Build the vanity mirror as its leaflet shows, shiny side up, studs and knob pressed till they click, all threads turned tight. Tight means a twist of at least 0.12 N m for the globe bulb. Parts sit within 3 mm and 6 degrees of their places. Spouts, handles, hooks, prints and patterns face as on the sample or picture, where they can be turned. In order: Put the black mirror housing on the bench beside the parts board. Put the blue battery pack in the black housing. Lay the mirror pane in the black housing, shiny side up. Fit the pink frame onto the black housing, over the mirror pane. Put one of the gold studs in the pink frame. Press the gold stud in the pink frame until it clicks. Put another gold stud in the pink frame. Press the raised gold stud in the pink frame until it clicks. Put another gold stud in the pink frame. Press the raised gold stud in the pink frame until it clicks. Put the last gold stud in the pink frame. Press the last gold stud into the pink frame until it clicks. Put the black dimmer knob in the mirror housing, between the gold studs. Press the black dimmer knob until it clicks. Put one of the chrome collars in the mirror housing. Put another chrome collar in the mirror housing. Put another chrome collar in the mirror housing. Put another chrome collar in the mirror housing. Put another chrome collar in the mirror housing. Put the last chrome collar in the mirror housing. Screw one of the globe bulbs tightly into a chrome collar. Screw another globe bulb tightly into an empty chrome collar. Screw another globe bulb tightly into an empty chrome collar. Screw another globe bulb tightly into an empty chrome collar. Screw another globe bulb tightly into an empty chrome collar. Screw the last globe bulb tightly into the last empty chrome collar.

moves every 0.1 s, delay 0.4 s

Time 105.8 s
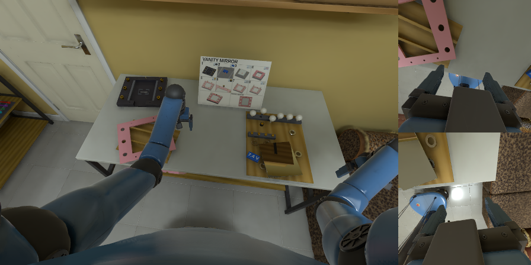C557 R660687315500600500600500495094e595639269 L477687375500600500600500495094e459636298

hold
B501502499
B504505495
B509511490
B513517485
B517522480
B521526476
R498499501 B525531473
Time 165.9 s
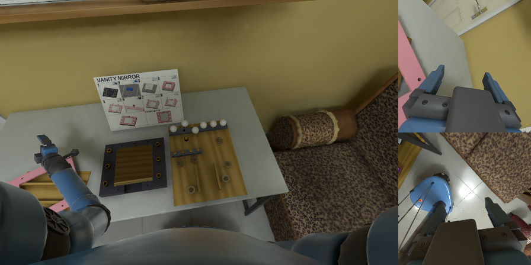C557 R628695225500600500590500456094e552653241 L318686349423525559523424561093e423648266

L500513494483504496500
L502512494483505495500
L503512493483505495500
L505512493484506495500
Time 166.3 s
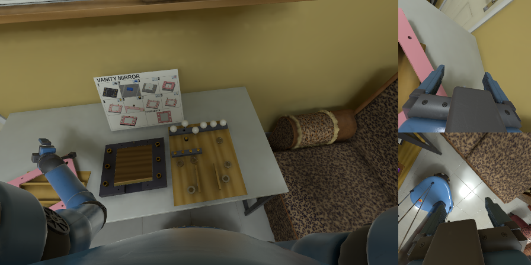C557 R628695225500600500590500456094e552653241 L316693346426545550520443580093e419646268

L507511494485508494500
L508509493485508494500
L509508492485509494500
L511508492486509494500
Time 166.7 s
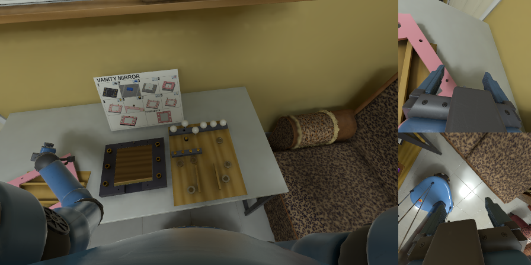C557 R628695225500600500590500456094e552653241 L317699343434562543524463590093e417645270

L511507492487510493500
L512506492487511493500
L513504491487511493500
L514504490487511493500
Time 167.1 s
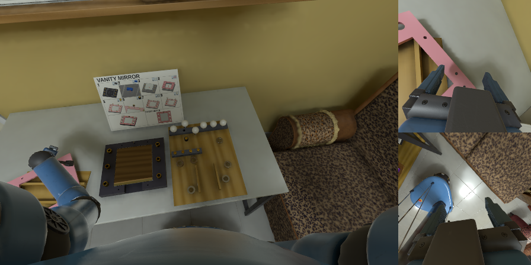C557 R628695225500600500590500456094e552653241 L320702340444575536533480592093e415644270

L515503489488511492500
L515502489489511492500
L515500488489512492500
L516499488490512491500
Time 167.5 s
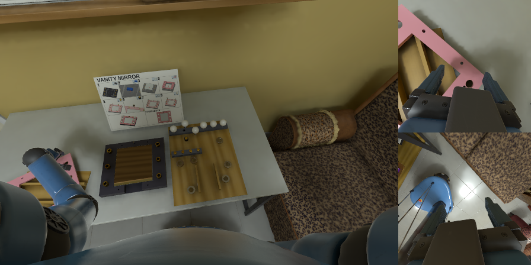C557 R628695225500600500590500456094e552653241 L327705336460588527548495587093e413643272

L517499487490512491500
L517498486490513491500
L517496486491513491500
L517495486491512491500
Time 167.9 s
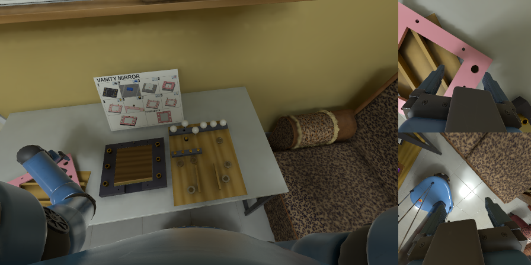C557 R628695225500600500590500456094e552653241 L334705331476595518563502578093e412642272

L516495487492511491500
L514497489493510492500
L509504492496506495500
L504509496498503497500
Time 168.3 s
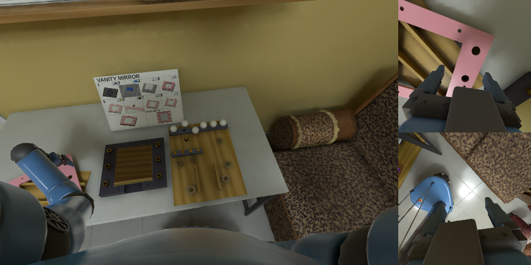C557 R628695225500600500590500456094e552653241 L341704325489599508576503565093e411642273

L502506498
hold
L500500500
hold
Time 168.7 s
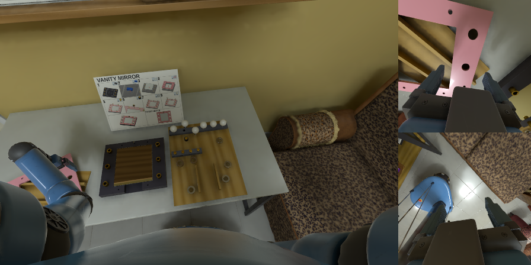C557 R628695225500600500590500456094e552653241 L346705321500600501583500555093e410641273

L500501500
L499505500
L499510500
L499515500
L499517500
L499514500
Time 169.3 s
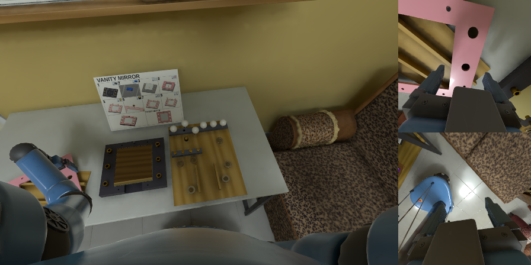C557 R628695225500600500590500456094e552653241 L346706321500600500584500555093e410641273

L500509500
hold
hold
L500500500500499500460
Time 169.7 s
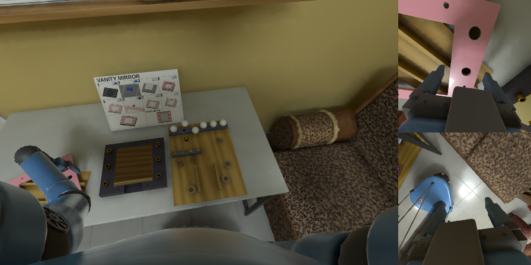C557 R628695225500600500590500456094e552653241 L345713321500600500584500555093e408640274

L500500500500499500460
L500499500500500500460
L500500500
L500500500500500500460
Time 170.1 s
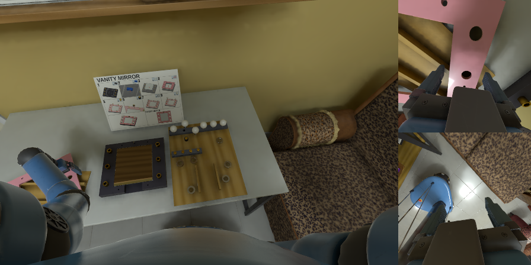C557 R628695225500600500590500456094e552653241 L345714321500600500584500555093e408640274

L500499500500500500460
L500499500500500501490
L500494500500500500490
L500487500500500500490
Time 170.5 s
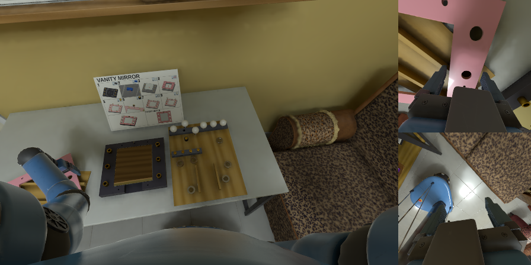C557 R628695225500600500590500456094e552653241 L345715321500600500583500555070e408640274

L499474500500499501500
L500461500499498503500
L504466501498493503500
L509482502498486502500
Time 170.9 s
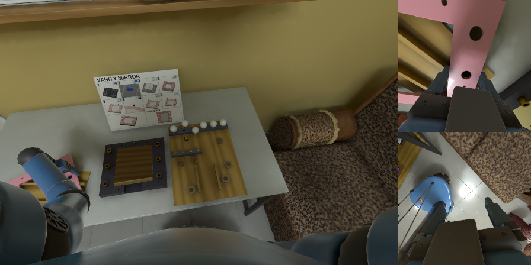C557 R628695225500600500590500456094e552653241 L346713321502600501583498555069e409640274

L511493503499483501500
L510497503499483501500
L509498502498483502500
L510498502498483502500
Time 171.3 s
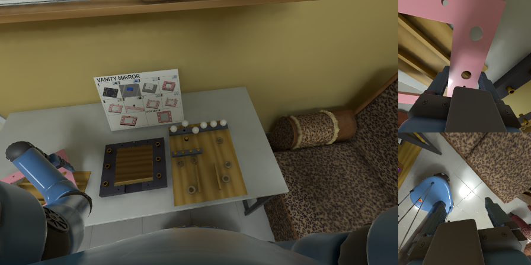C557 R628695225500600500590500456094e552653241 L347702321501600501580499560069e410641273

L511496503499483502500
L511496503498484501500
L511497502498484501500
L511497502498483501500
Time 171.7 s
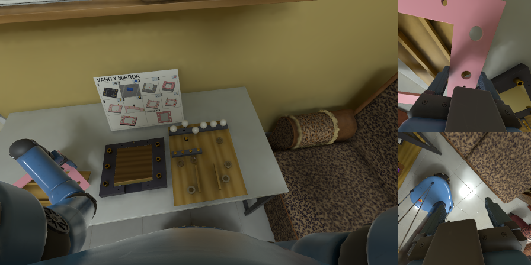C557 R629695225500600500590500456094e552653241 L352701323501600501557498582069e414643272

L511497502498483501500
L510497502498483501500
L510497502498483501500
L511497503498484500500
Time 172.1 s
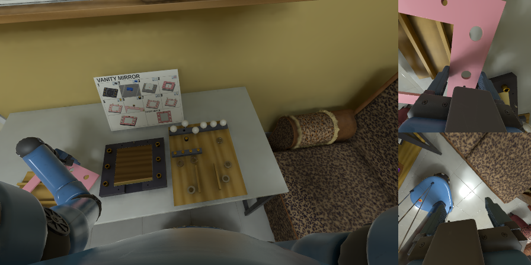C557 R628695225500600500590500456094e552653241 L356700324501600502532498595069e417644271

L512497503497484500500
L511497502497483500500
L511497502498483500500
L511497502498483500500
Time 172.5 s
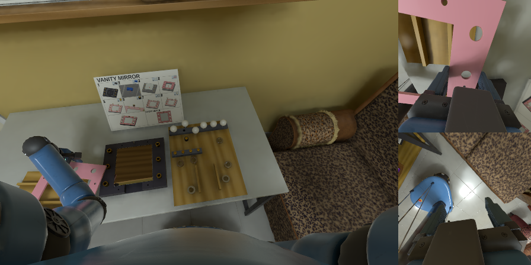C557 R628695225500600500590500456094e552653241 L361700326500600502504498600069e420646270

L511497502498483499500
L511497502498484499500
L511497502498484499500
L511497502497483499500
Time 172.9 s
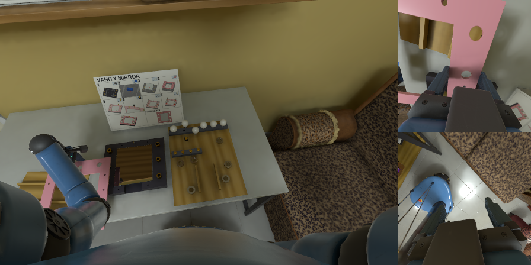C557 R628695225500600500590500456094e552653241 L366699327499600502476498597069e423647270

L511497503498483499500
L512497503498484499500
L512497502498483499500
L511497502498483499500
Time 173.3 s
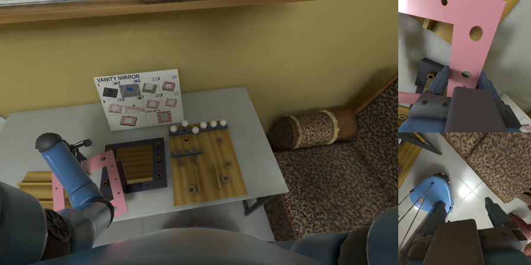C557 R628695225500600500590500456094e552653241 L370699329499600502450498586069e426648269

L511497502498484498500
L511497502498484498500
L512497502499483498500
L512497502499483498500
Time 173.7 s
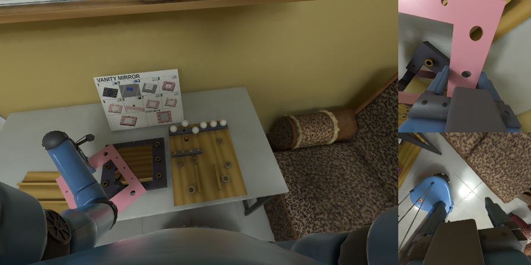C557 R628695225500600500590500456094e552653241 L375699330499600502430498571069e428648269

L511497502499483498500
L511497503499483498500
L512497503499483498500
L511497503499484498500
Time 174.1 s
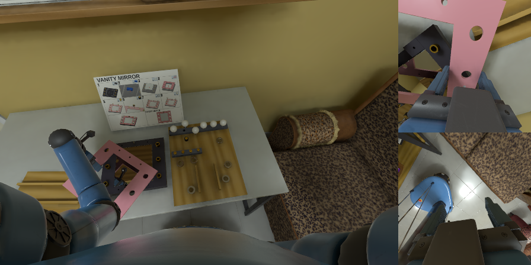C557 R628695225500600500590500456094e552653241 L379698331498600501413498549069e430649268

L511497503499484497500
L512497502500483497500
L511497502500484498500
L510498502500486498500
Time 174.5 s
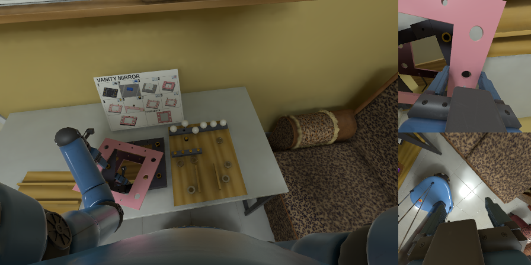C557 R628695225500600500590500456094e552653241 L385698333498600501402498519069e432649268

L508502501500490497500
L505508501500495497500
L503508500
hold
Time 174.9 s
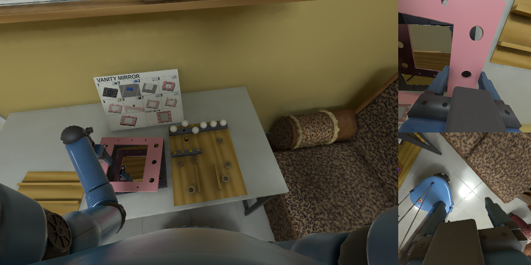C557 R628695225500600500590500456094e552653241 L389698334497600500400498496069e433650267

hold
L500497500501499497500
L500497500501499496500
hold
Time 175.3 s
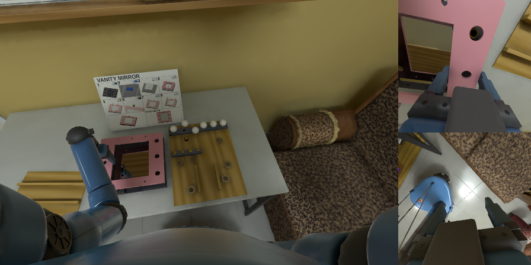C557 R628695225500600500590500456094e552653241 L391701335498600500401498485069e434650267

hold
L501501499
L502506499500500497500
L502510499
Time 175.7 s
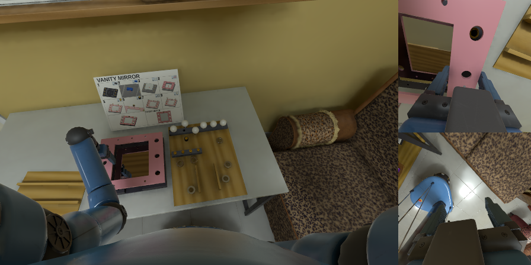C557 R628695225500600500590500456094e552653241 L390701335499600500401499485069e433650267

L501512500
L501511499
L501507500
L500503500
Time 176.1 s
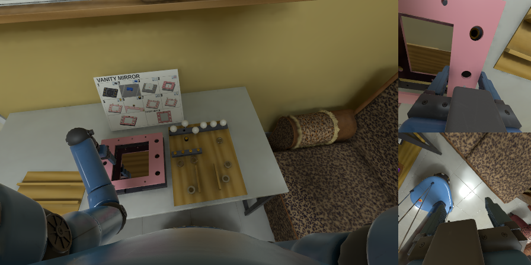C557 R628695225500600500590500456094e552653241 L391704335500600500401500485069e434650267

hold
L500499498
L501499497
L502499498
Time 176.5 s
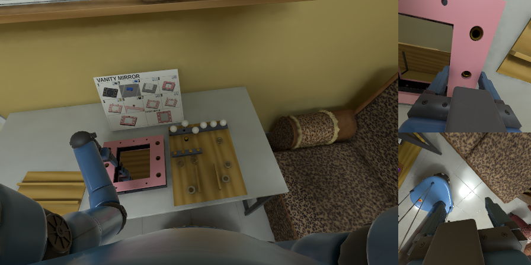C557 R628695225500600500590500456094e552653241 L391709335500600500401500485069e434650267

L503499499
L503499500
L502499501
L502499502
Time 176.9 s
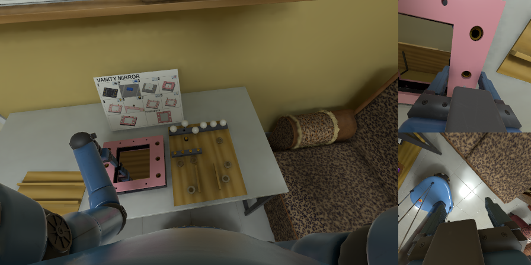C557 R628695225500600500590500456094e552653241 L390709334500600501401500485069e434650266

L501500503
L500500502
L500500500500501498500
L500502500
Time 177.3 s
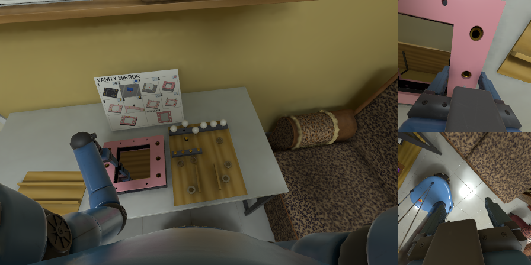C557 R628695225500600500590500456094e552653241 L391709335500600500401500485069e434650267

L501504499499500498500
L502505499
hold
hold
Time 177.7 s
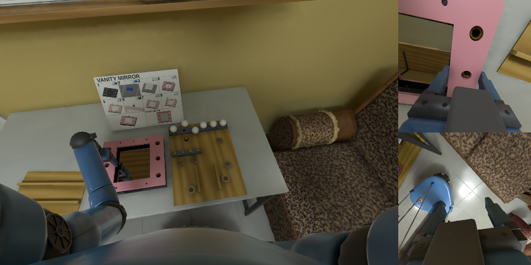C557 R628695225500600500590500456094e552653241 L390709335500600501401500485069e433650267

hold
L501501499
L501499499
L502498498
L503499497
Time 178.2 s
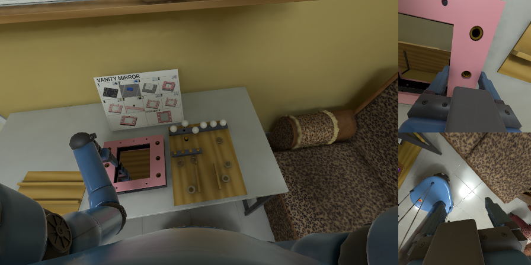C557 R628695225500600500590500456094e552654242 L390709335501600502401501485069e433650267

L503499499
L504499501
L503499502500501498500
L502500503
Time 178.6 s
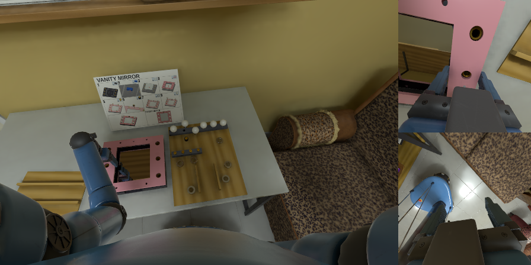C557 R628695225500600500590500456094e552653241 L391709334500600500401500485069e434650267

L500500503
L499500501
L499500500
L500500498
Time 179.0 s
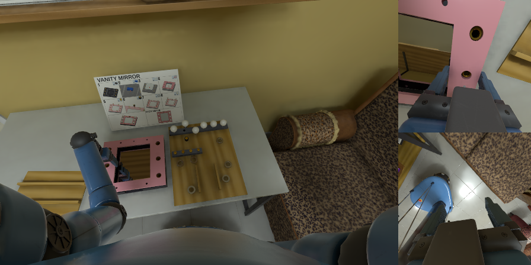C557 R628695225500600500590500456094e552653242 L391709335500600500401500485069e434650268

L501500497500499498500
L503500497
L504500498499499499500
L504500500
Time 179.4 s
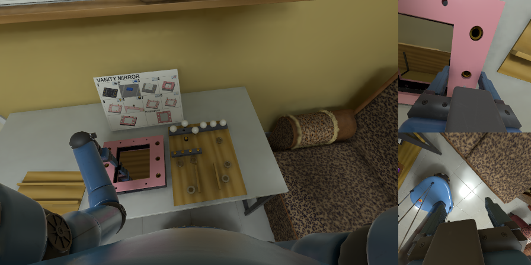C557 R628695225500600500590500456094e552653241 L390709335501600500401501485069e433650267

L503500501
L502500502
L500500502
L499500502
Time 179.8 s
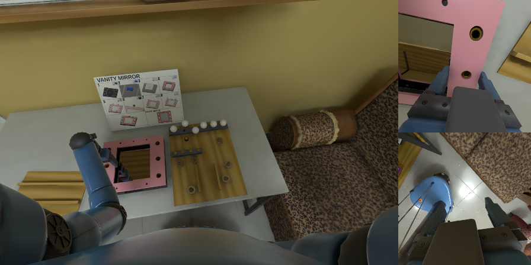C557 R629695225500600500590500456094e552653241 L391709335501600501401501485069e434650267

L500502501
L501504500500500499500
hold
hold
